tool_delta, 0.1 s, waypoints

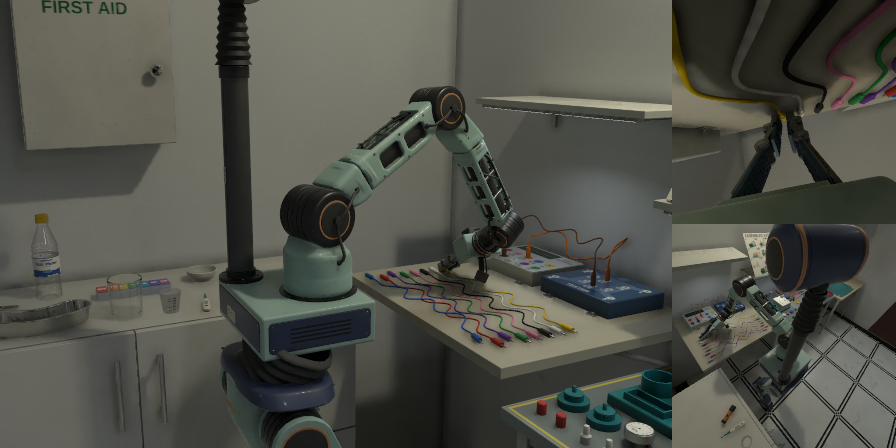R 294 534 1796, -35 53 77, -91 1 -41, 10. Base. Camera 555, 0 23 97, 100 0 0

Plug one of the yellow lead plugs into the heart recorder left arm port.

R479489473494517476490 B500500500
